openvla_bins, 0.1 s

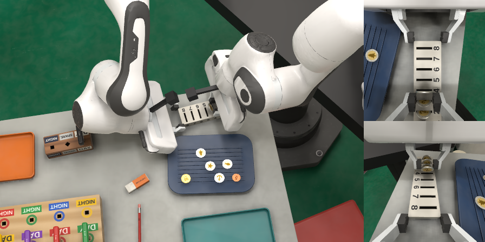R -13 -10 1600, 84 1 54, 26 87 -42, 49. L 88 -41 1584, -32 49 81, -26 -87 42, 25. Camera 1465, -4 -42 -90

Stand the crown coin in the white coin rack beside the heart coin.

128 128 128 128 128 128 132 128 128 129 128 128 128 64
